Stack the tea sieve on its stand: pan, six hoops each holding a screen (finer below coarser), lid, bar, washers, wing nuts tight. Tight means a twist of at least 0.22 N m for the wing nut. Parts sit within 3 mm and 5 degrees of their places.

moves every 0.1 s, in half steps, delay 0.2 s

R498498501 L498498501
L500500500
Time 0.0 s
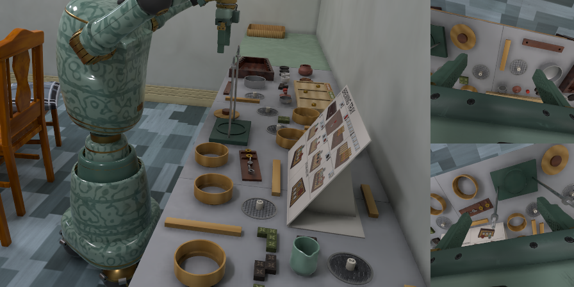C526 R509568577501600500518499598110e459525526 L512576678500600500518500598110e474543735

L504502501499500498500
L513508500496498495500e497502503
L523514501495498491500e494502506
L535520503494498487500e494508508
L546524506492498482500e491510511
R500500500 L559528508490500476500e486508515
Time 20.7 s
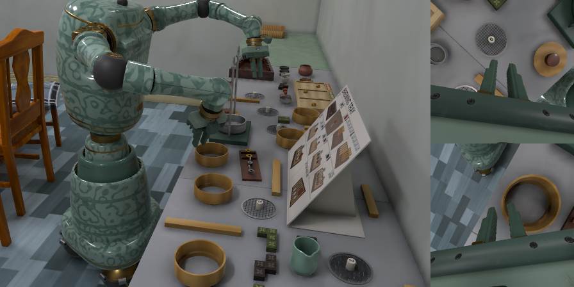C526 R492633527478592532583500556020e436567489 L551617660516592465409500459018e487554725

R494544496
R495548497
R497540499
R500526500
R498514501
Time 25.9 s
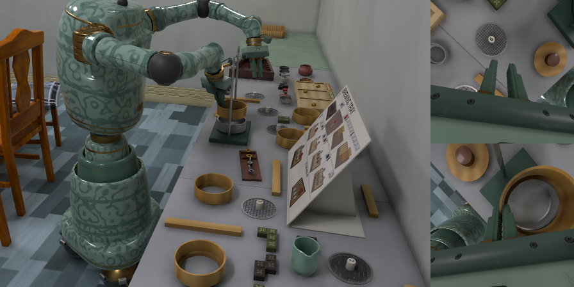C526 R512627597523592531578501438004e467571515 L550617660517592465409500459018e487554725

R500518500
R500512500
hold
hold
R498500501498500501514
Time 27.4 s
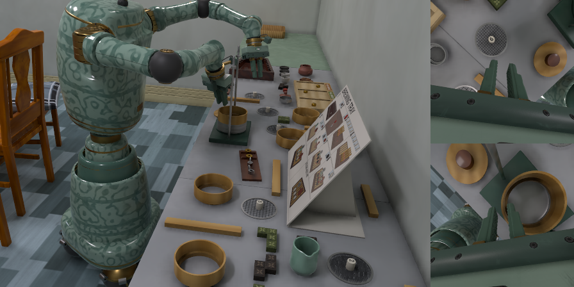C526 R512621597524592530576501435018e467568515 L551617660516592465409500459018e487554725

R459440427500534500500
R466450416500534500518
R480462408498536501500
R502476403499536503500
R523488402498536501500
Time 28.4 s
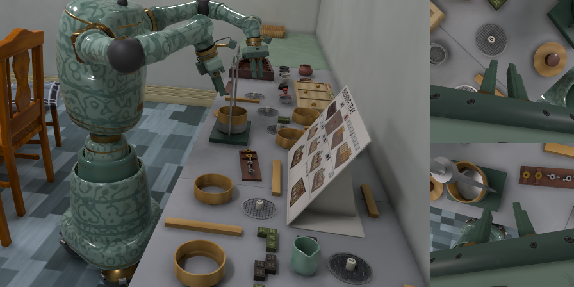C526 R510601556537592511527501404036e445558494 L550617660517592465409500459018e487554725

R553520462497516499500
R532512477499510498500
hold
R501502497
hold
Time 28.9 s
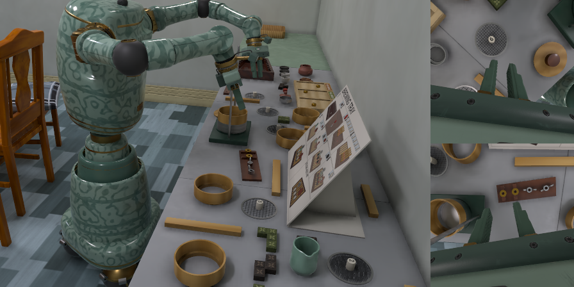C526 R526606542538592503508500400036e448560496 L551617660516592465409500459018e487554725

hold
B501499500
B502496500
B505492501
B507487501
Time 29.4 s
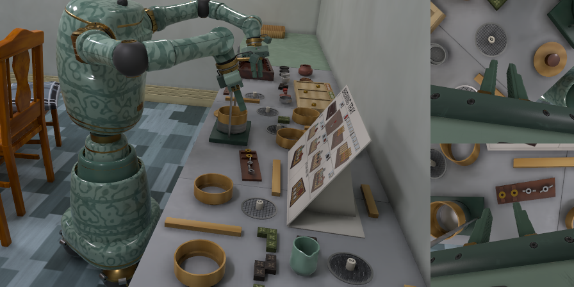C526 R526606542539592503507500400036e448560496 L551617660517592465409500459018e487554725

B510482501
B512478501
L499498498 B515475501
B517471501
B518468502
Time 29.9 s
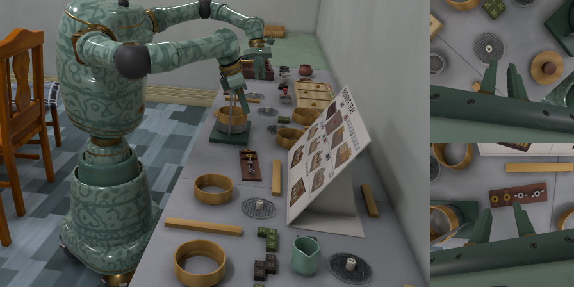C526 R529606534539592503508500400036e451560488 L553617652517592465409500458018e490554717

B519465502
B521463502
B522461502
B523460502
B524459502
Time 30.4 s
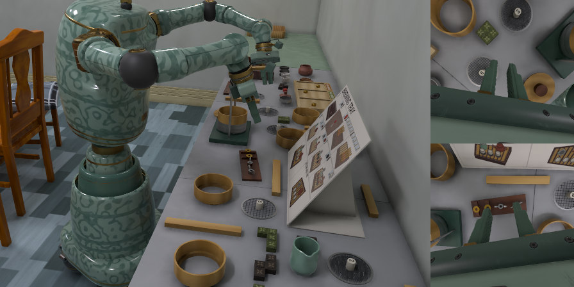C526 R536606516539592503508500400036e458560470 L559616634517592465409500458018e496554699

R498498501 B524458503
B523459503
B523460502
B522461502
B521462502
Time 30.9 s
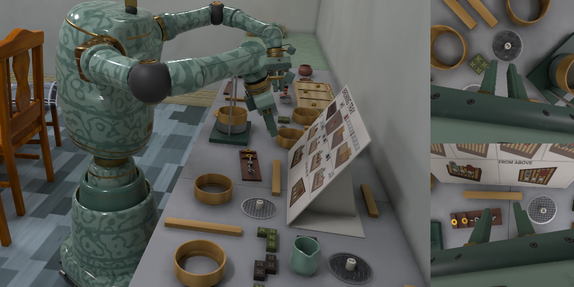C526 R545606494539592504509500400036e468560447 L568617612517592465410500457018e503554676

B520465502
B519468501
B517471502
B514474502
B512478501
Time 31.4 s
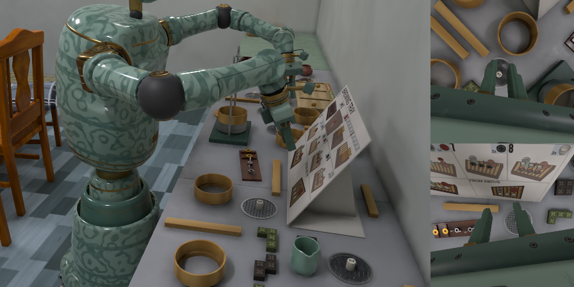C526 R553606474539592504510500400036e476560426 L575617592517592465410500456018e510554656

B510482500
B508486501
B505491501
hold
hold
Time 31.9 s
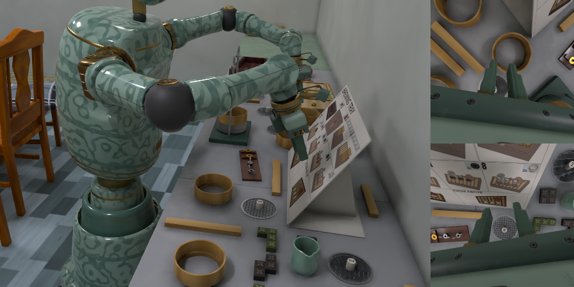C526 R558606463539592504510500401036e481560415 L579617581517592465410500456018e514554645

hold
hold
hold
hold
hold
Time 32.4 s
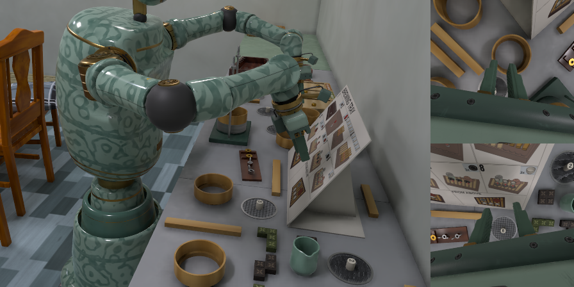C526 R558606462539592504510500401036e482560414 L579617580518592465410500456018e514554644

R503504476500506500500
R509510449500514500500
R516516419500524500500
R521518403500532500500
R524520400500538500500
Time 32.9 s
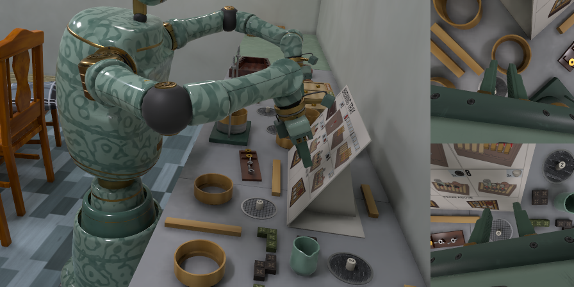C526 R560608455539592502504500400036e480561413 L579617580518592465410500456018e514554644

R526522405499540498500
R528528413497540499500
R531536421498540501500
R538548431498540501500
R545556437499540498500
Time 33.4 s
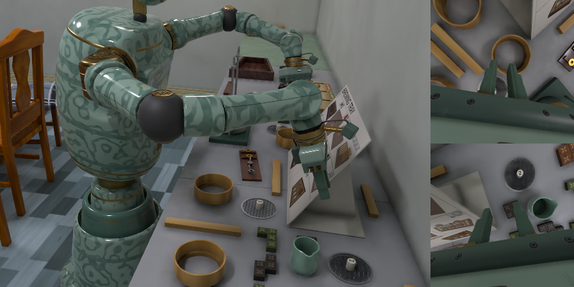C526 R567615430537592489469501405036e478564411 L579617580518592465410500456018e514554644

R550566442499538498500
R552570447497536499500
R544560460497528499500
R532542475497518499500
R517520488499508498500
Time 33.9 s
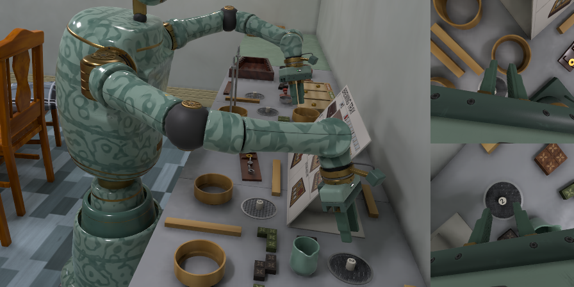C526 R579631414530592477439500421036e489572420 L579617580518592465410501456018e514554644

hold
hold
hold
hold
hold
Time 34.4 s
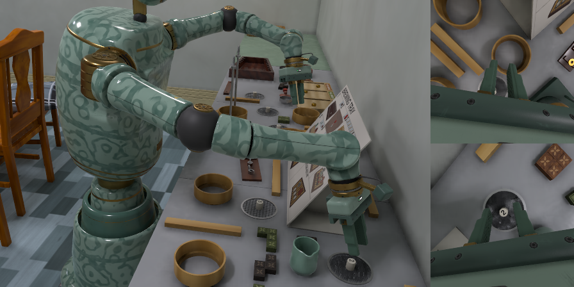C526 R582635412530592475435500424036e494575426 L579617580518592465410500456018e514554644

R497516503
R496532506
R496546506
R497550505
R499544503
R498530501
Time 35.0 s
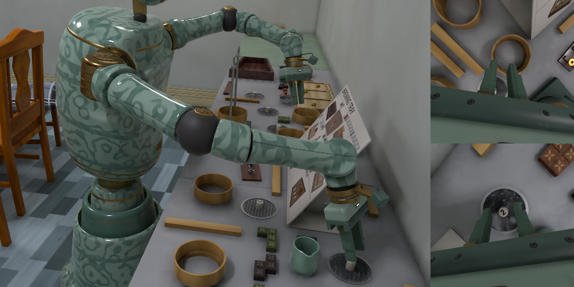C526 R582641412530592475435500424036e494578427 L579617580518592465410500456018e514554644

R498514501
hold
hold
R500498500498500501464
hold
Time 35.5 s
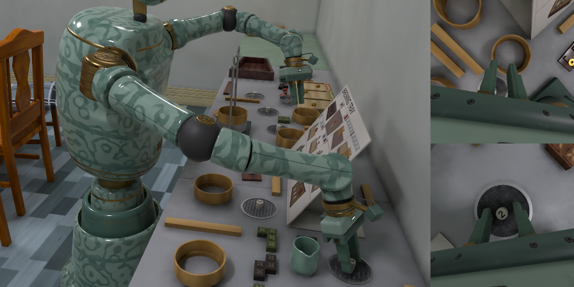C526 R582648413530592475435500424036e495582428 L579617580518592465410500456018e514554644

hold
hold
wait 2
R498476501
R498450501
R496422501500492500500
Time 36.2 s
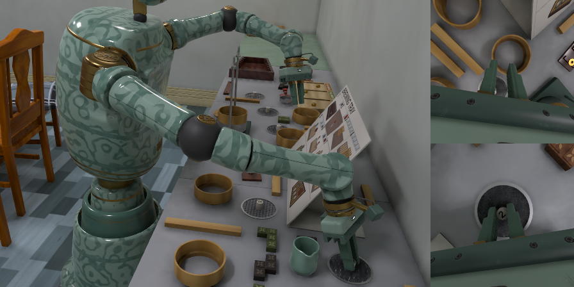C526 R582648413529592474435500424017e495582429 L579617580518592465410500456018e514554644

R495402504500484500500
R486394509502478499500
R475396514502474499500
R457410524501472502500
R444422535501472502500
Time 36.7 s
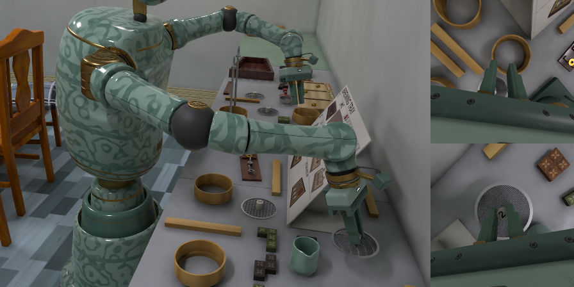C526 R581628414532592477443500418017e491571422 L580617580517592465410500456018e514554644

R433438551501470502500
R429448565503466501500
R429462580503466501500
R437474590501466502500
R451484602501468502500
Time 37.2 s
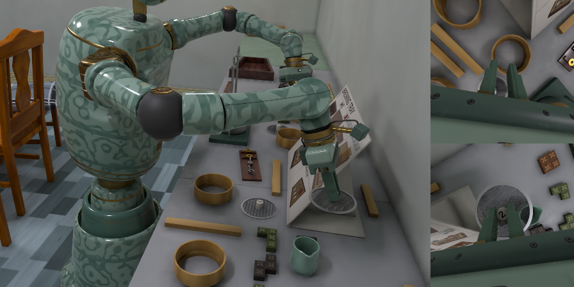C526 R566609425537592487467500406017e477562410 L579617580517592465410500456018e514554644

R466486610503470501500e508488506
R480490614503472501500e526486517
R489492609500474500500
R496494590500482500500
R498496564502488499500
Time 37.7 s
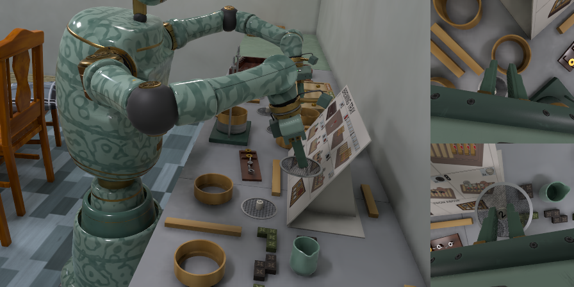C526 R555604451539592498494500400017e475559410 L579617580518592465410500456018e514554644

R498498532
R497500511
R498498501500500500500
hold
hold
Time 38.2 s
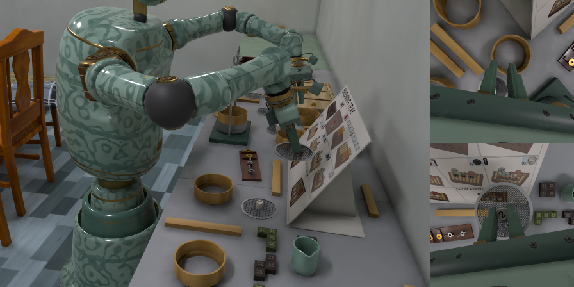C526 R554603465539592502504500400017e481558414 L579617580518592465410500456018e514554644

B498503497
B496508492
B493514485
B490519479
B486525473
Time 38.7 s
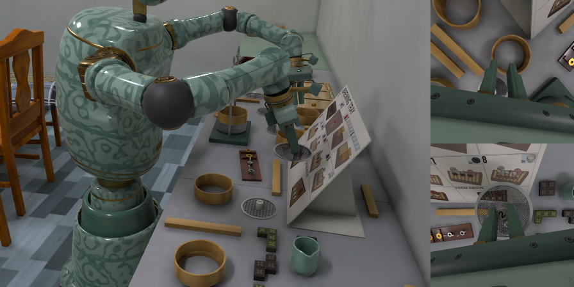C526 R553603465539592502503500400017e479558415 L579617580517592465410500457018e515554644

B484530468
B482535463
B480539459
B478542455
B477545451
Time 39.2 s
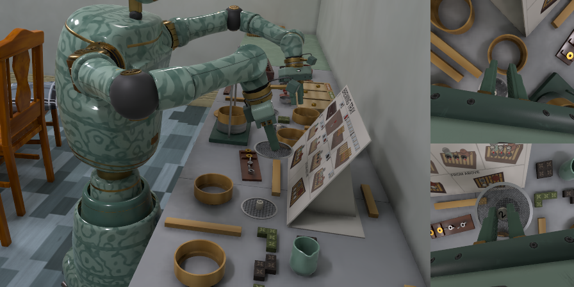C526 R540603467539592497493500400017e461558424 L578616578514592463406500466018e520554649

B476548449
B475550447
B474551446
B474551445
B474551446
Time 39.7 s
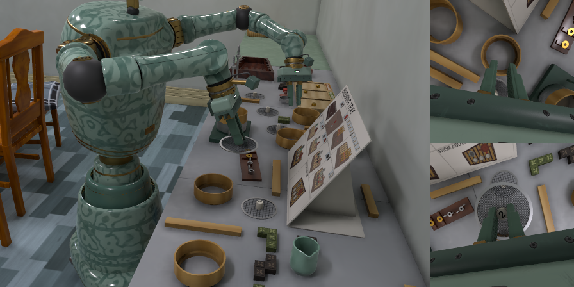C526 R518603473538592490475500403017e433558445 L575617576507592462401500484018e531554656

B475550447
B476548449
B477546451
B478543455
B480539458
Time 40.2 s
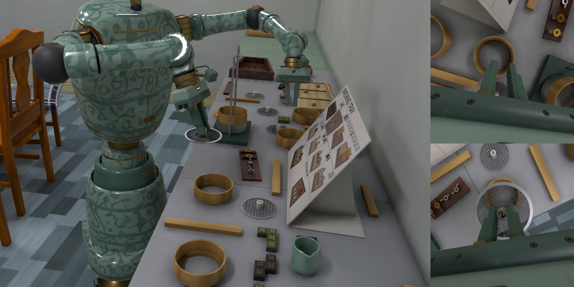C526 R495603484536592483457500410017e406558473 L572617574499592461400500503018e544554660

B482535463
B484530467
R500500500 B486525473
B489520479
B492514485
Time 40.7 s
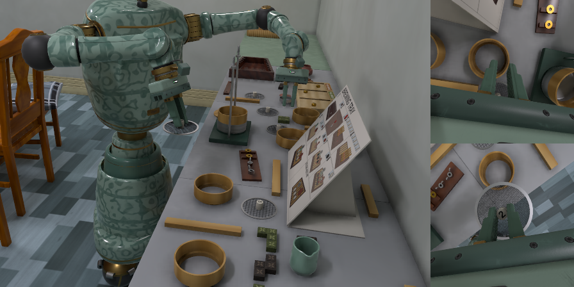C526 R480603495533592478444500417017e390558497 L569617573493592462402500518018e554554662

B496508491
hold
hold
hold
hold
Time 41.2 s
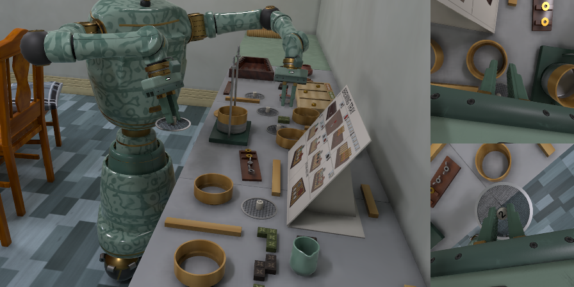C526 R475603499531592476440500420017e386558506 L568617572491592462403500523018e558554663

R506500525500496500500
R513502553500492500500
R520504582500488500500
R526504601500484500500
R530506610500478500500
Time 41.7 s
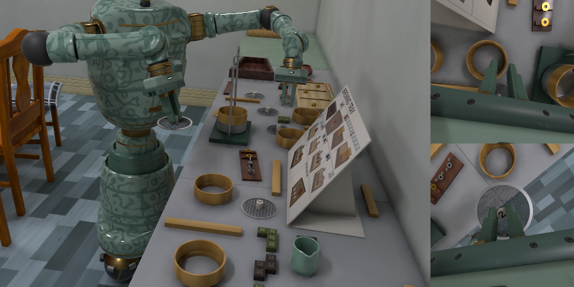C526 R476604504532592477442500418017e388558506 L568617572491592462403500523018e558554663

R529508615502476499500
R529510615502474499500
R528512613502474499500
R528512613500474500500
R526512613500472500500
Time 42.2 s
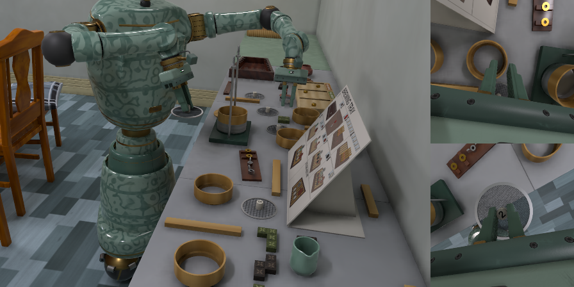C526 R484606533536592484459500409017e401558507 L568617572491592462403500523018e558554663

R526512613502472499500
R528514613502472499500
R534516611502472499500
R541520607502474499500
R553522598500474500500
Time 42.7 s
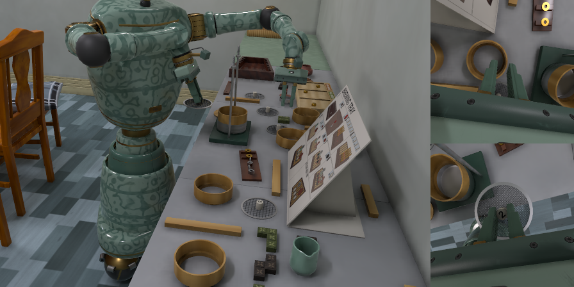C526 R491610562538592493482500402017e422559513 L568617572491592462403500523018e558554663

R564524586500476500500
R577526563502480499500
R584526538501482497500
R575522518501486497500
R557516507499492498500
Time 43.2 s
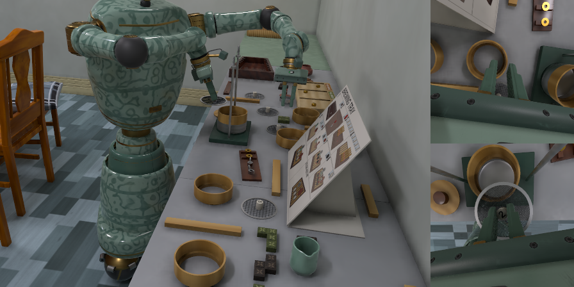C526 R506616586538593502504500400017e444563527 L568617572491592462403500523018e558554663

R532508500499496498500
hold
hold
hold
hold
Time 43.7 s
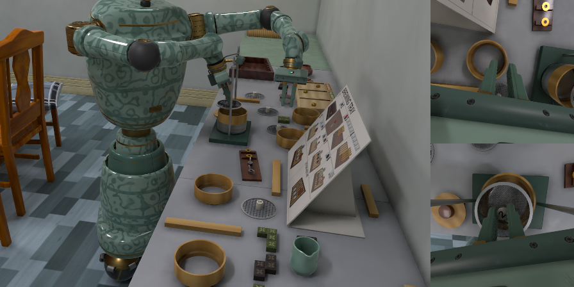C526 R519620589539592505512500401017e450567533 L568617572491592462403500523018e558554663

hold
R511508496
R521518493
R517524494
R510524497
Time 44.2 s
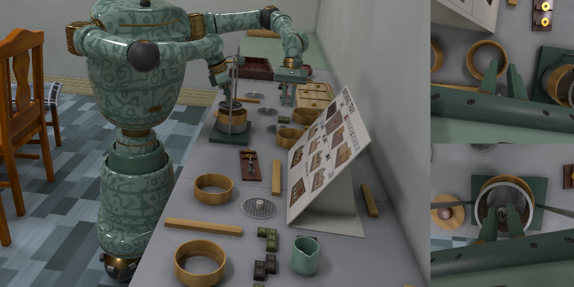C526 R520621588538592505512500401017e450567533 L568617572491592462403500523018e558554663

R502526499
R500528500
R499530503
R499530503
R496520501
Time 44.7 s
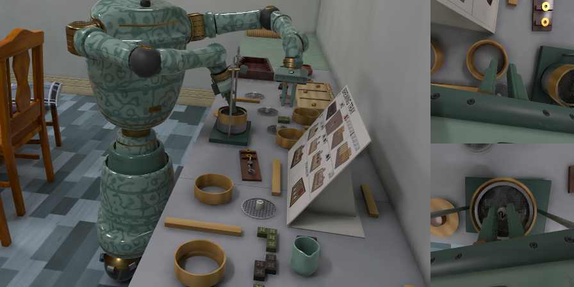C526 R522628588539592505512500401017e450572534 L568617572491592462403500523018e558554663

R494508502
R496504501
R500504500
R502502499
hold
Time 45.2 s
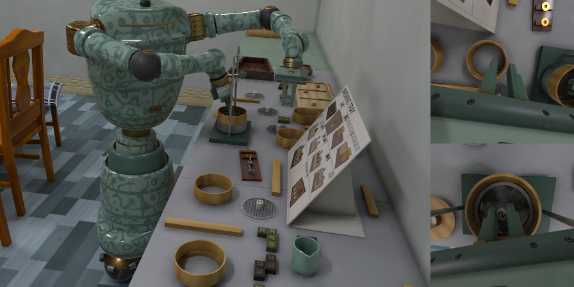C526 R522633588539592505512500401017e450574534 L568617572491592462403500523018e558554663

hold
R500500500500500500511 L521504501498492501503
R500496500 L546508504496484501500
R501478502 L567512506494474500500
R498458501 L575512505492466501500
R494450500 L575512503492462501500
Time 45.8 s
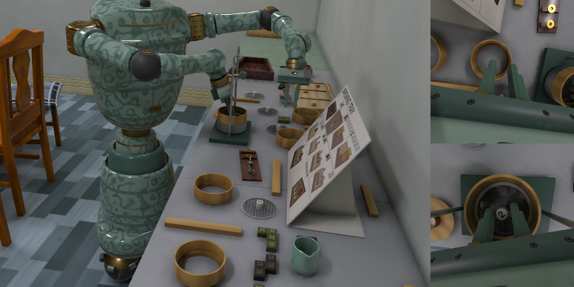C526 R522633588539592504511500401028e450574534 L572618573493592461402500517021e558555663

R484450497 L573510504491462499500
R460450492 L570508502491462497500
R432452486 L568506503491462497500
R415456473 L566506504491462497500
R409466458 L566504504491462497500
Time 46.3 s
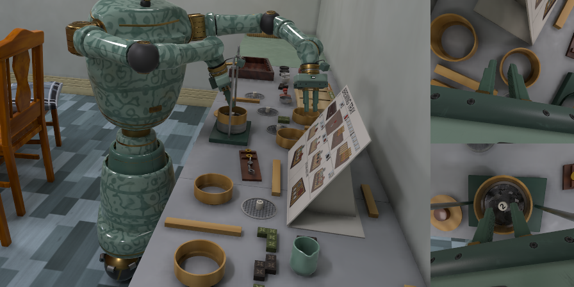C526 R518621587539592504511500401028e448567531 L592621574507588454401500485021e558559664

R414476442 L566506504492462496500
R422486429 L566508504492462496500
R429496418 L569512505492462494500
R436502412 L571520506492462494500
R443508407 L571528506494464494500
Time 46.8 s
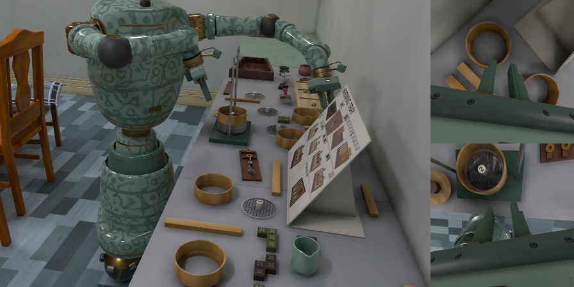C526 R497612575539592504512500401028e430561516 L610623575525585453412500452021e558562661

R448510403501502502500 L570536507494464494500
R448510403 L557536507496470493500
R448510405 L544530505496480495500
R446508406 L524514503499490496500
R446506406 L507504502
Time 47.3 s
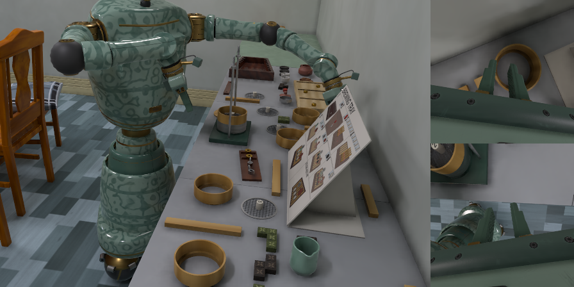C526 R482614550539592505511500401028e401564506 L628632577543581459432500427021e558568652

R447506408
R449504414
R459502431
R469500451
R486500475
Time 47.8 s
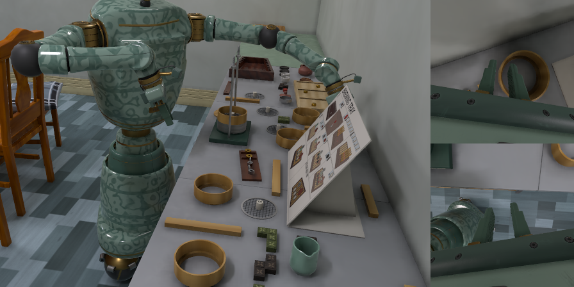C526 R468616526539592504511500401028e377566506 L631634578546580461435500424021e557570649

R496498493
hold
hold
L501514497498500501500
L501532496
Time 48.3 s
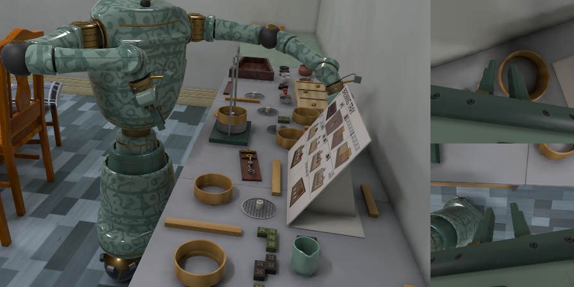C526 R464616519539592504511500401028e371566508 L631634578546580461435501424021e557570650

L501548496
L501552497
L500542500
L500530500
hold
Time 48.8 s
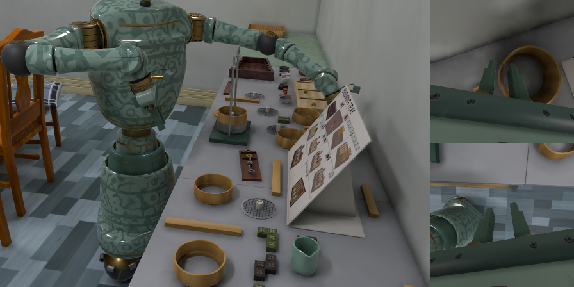C526 R464616519539592504511500401028e371566508 L631644577546580461435500424021e556576646

L498504501
hold
L501498502500500500479
L501498502
hold
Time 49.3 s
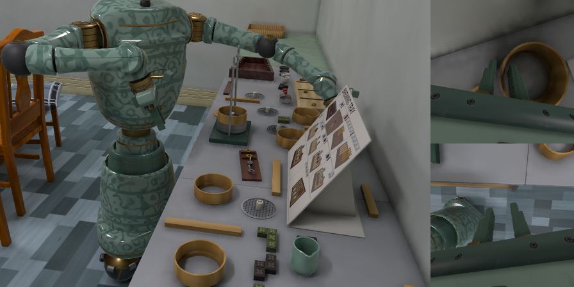C526 R464616519539592504511500401028e371566508 L631647577546580461435500424019e555579645

hold
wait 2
L500478500
L498454501500502500500
L489426504500512500500
L472408505500524500500e515440554
